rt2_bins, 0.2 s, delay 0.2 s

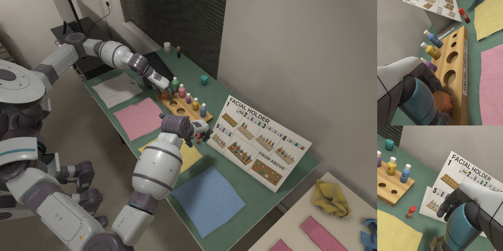R 772 -298 186, 0 0 -100, 98 20 0, 48, tips 21 24 153, 30 92 154, 6 92 155. L 784 165 65, 20 12 -97, -70 71 -6, 47, tips 21 -23 153, 29 -89 155, 6 -91 155. Base. Camera 506 -806 1054, 25 55 -80, 91 -42 -1

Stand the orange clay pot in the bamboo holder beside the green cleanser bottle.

0 128 128 128 128 128 128 152 128 128 128 128 128 128 128 128 128 128 128 128 128 128 128 121 129 135 128 128 120 128 128 122 128 128 128 128
